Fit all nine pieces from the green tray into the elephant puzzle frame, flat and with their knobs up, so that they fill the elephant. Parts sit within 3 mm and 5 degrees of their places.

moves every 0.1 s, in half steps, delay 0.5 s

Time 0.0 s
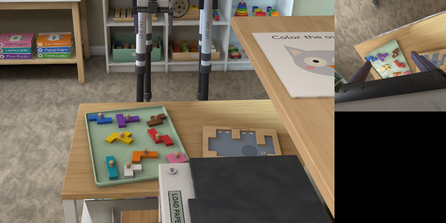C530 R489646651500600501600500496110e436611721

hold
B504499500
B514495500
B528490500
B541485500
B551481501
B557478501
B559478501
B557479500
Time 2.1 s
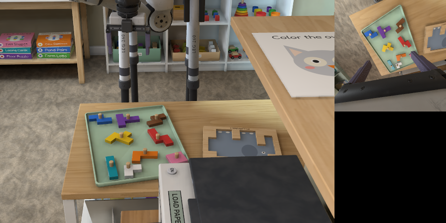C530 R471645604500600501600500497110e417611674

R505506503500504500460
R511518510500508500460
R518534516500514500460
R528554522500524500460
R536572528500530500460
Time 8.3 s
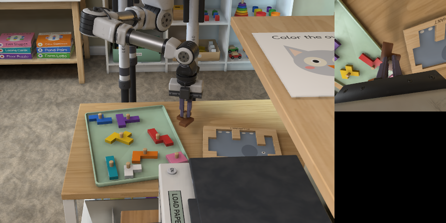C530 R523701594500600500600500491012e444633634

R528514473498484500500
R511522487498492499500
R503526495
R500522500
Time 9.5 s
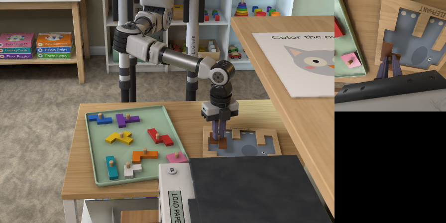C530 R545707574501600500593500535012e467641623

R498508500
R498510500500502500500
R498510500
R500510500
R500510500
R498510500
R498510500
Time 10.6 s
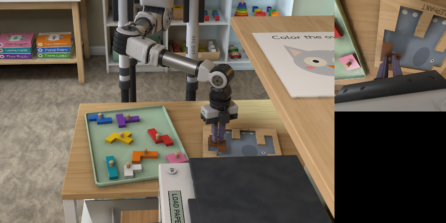C530 R544711574501600500594500535012e467643623

R500512500
R500510498
R500508498
R498506499
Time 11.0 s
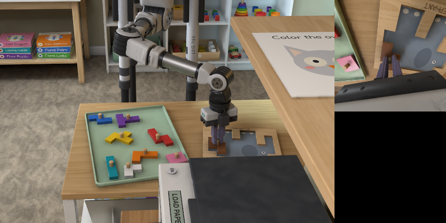C530 R544713574500600500594500535012e467644622

R498506499
hold
hold
hold
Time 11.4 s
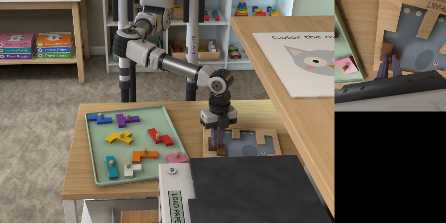C530 R544715574500600500594500535012e467645622

R500500500500500500510
R500500500500500500509
hold
hold
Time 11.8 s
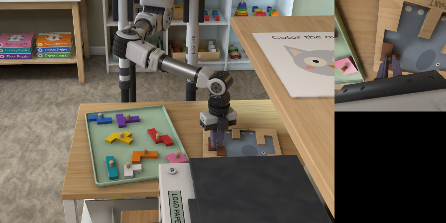C530 R544716574501600500594500535012e467645622

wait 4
R500494500
R500484500500500500507
R500464500
R498446499500502500500
R484440494500508500500
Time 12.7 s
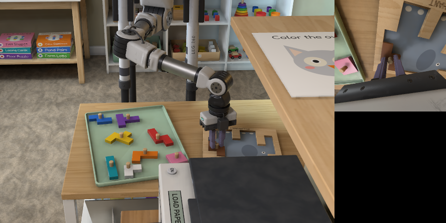C530 R544716574501600500594500535021e467645622

R466448488500518500500
R435466477500534500500
R408484467500550500500
R387496457502562500500
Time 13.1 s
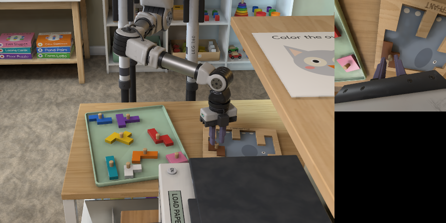C530 R544709574501600500594500534028e466642623

R384502456502564500500
R403508464500552502500
R430516474500538502500
R462522487500522500500
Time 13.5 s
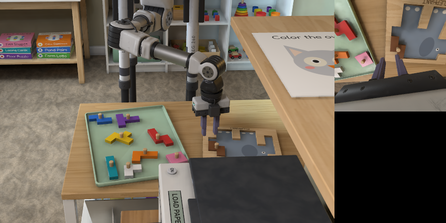C530 R531701569501600499599500512028e459638626

R484526494
R498522499
R500514500
hold
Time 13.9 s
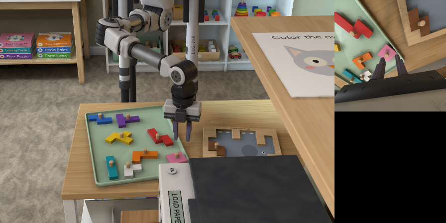C530 R512703561500600500597500474028e450638629

hold
hold
hold
hold
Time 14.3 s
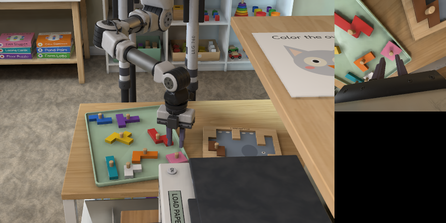C530 R509707561500600500596500470028e449640630

R502504500
R504510501
R504522501
R504532501
R504538501
R502538501
R500528500
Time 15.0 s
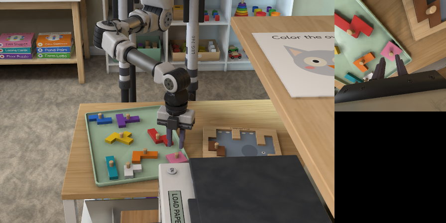C530 R510708561500600500596500471028e449641629

R500514500
R500504500
hold
R500500500500500500472
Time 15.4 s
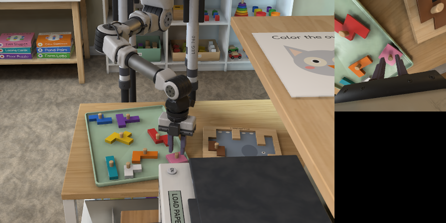C530 R510715561500600500596500471028e450644629

hold
hold
R500500500
hold
hold
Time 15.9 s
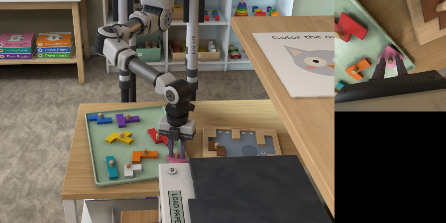C530 R510717561500600500596500471028e450645629

hold
hold
R500494500
R500484500
R500462500
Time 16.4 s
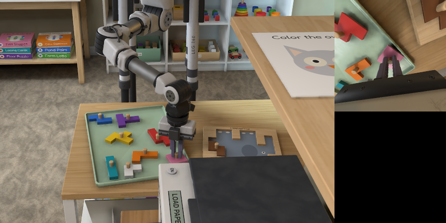C530 R510717561500600500596500471012e450645629

R500444500
R503434503500502500500
R513438511500506500500
R531458527500512502500
R552478543500516500500
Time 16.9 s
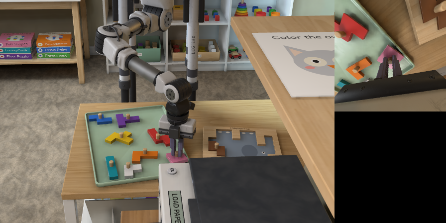C530 R510714561500600500596500471012e450643629

R569492557502522500500
R578496566502526500500
R583500570500526500500
R583500572500526498500
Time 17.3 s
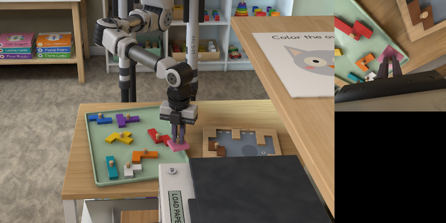C530 R513702564500600500594500466012e450637630

R583500572501528498500
R583500570502528500500
R578500566502526500500
R567502558500522500500
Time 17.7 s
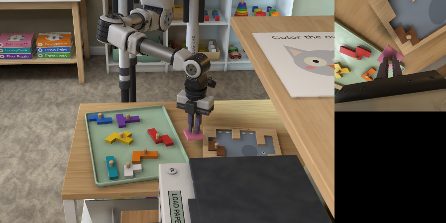C530 R529701577499600500587500451012e454634628

R547508542500516500500
R529516526500508500500
R513524511501504498500
R505528503
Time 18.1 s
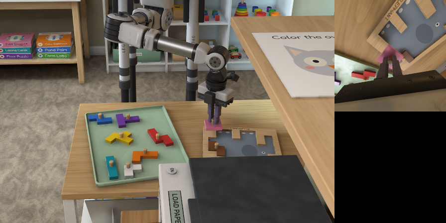C530 R546701591500600500576500435012e462632626

R500522500
R500514500
hold
hold
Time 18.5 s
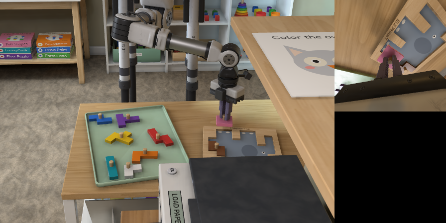C530 R553704598500600500570500429012e466632624

hold
hold
hold
hold
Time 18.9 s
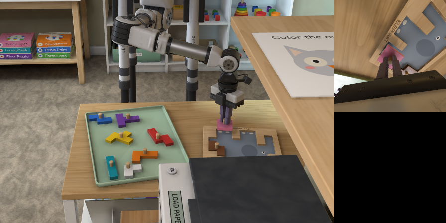C530 R553707598500600500570500429012e466634624

hold
R500502500
R500508500
R500512498
R500512498
R500510500
R502510500500498500500
R502512500
R500512498
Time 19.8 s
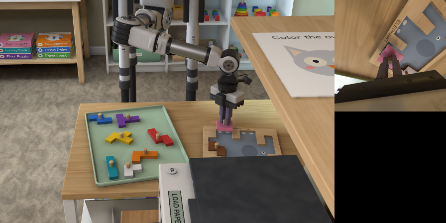C530 R553708598500600500570500429012e466635624

R500510500
R500508500
R500508500
R500506500
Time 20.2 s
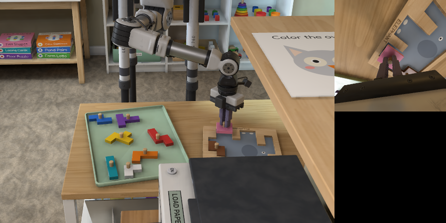C530 R553711597500600500571500429012e467636623

R500506500
R500506500
R500506500
R500506500
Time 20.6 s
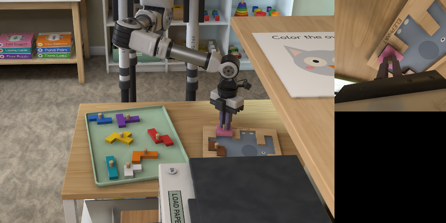C530 R553713597500600500571500429012e467637623

R500508502
R500508502
R500506502
R500504502
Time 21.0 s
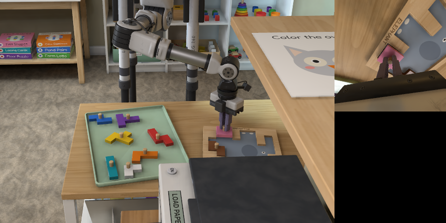C530 R553714597500600500571500429012e467638623

hold
R500502500
hold
hold
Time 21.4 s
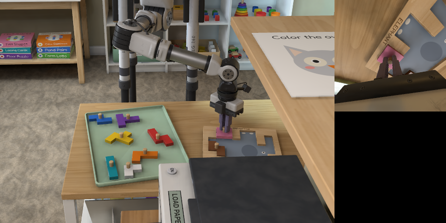C530 R553716597500600500571500429012e467638623

hold
R500500500500500500510
R500500500500500500509
hold
hold
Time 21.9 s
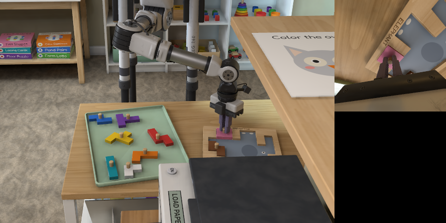C530 R553716598500600500571500429012e467639623

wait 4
R500494500
R500484500500500500507
R498464500
R496446499
R488438493
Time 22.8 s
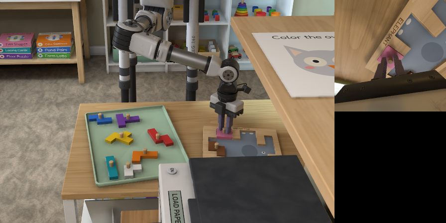C530 R553716598500600500571500429021e467639623

R474444486
R448462473
R423482461
R406496451
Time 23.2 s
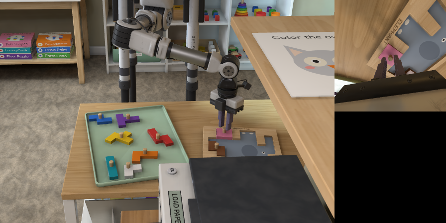C530 R553709598500600500571500429021e466635624

R397500447
R394500445498500500500
R394500445
R395500447
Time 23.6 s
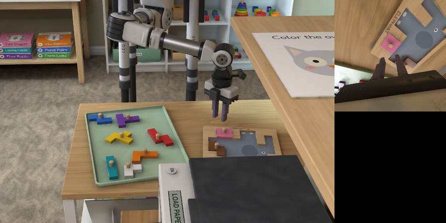C530 R543701592500600500571500429028e458631627

R392500446500500502500
R392500446
R392502446
R394502445
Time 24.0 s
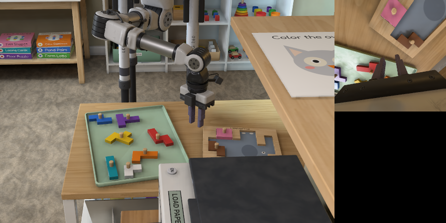C530 R521701581501600500571499429028e446632633

R394500445
R394500445
R394500445
R397500447
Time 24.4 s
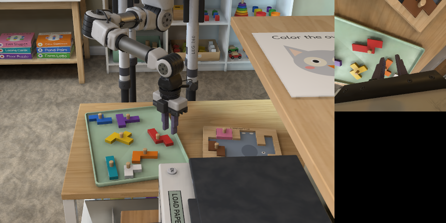C530 R499701570500600500571500430028e438634638

R401502450
R420508460
R443514470
R472522484
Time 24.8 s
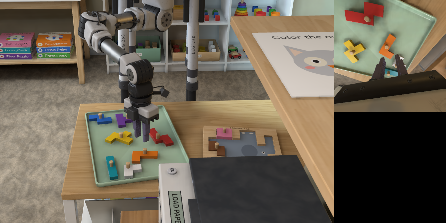C530 R477701558501600500571500430028e435636639

R488526493
R498520499
R500512498
hold
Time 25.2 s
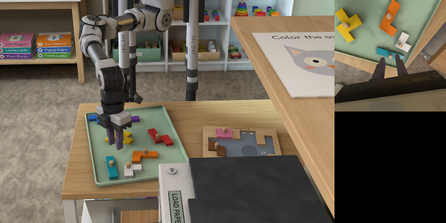C530 R460702550501600500571499430028e436640638

R500502500500500502500
hold
hold
hold
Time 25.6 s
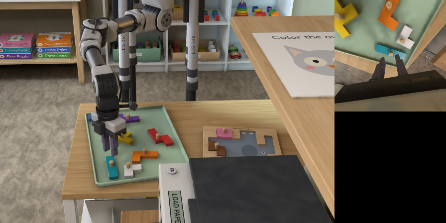C530 R458706549500600500571500430028e436642637

R500504500
R502510500
R502524500
R502536500
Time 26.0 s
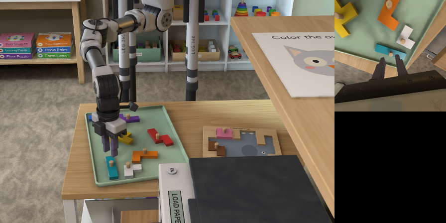C530 R458706549500600500571500430028e437642637

R502542500
R502540500
R500528500
R500518500
hold
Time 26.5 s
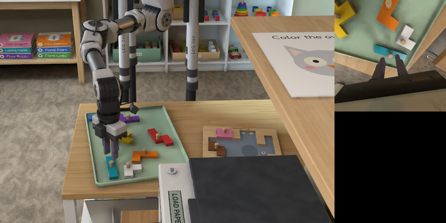C530 R459711549500600500571500430028e437644637

hold
R500498500500500498472
hold
hold
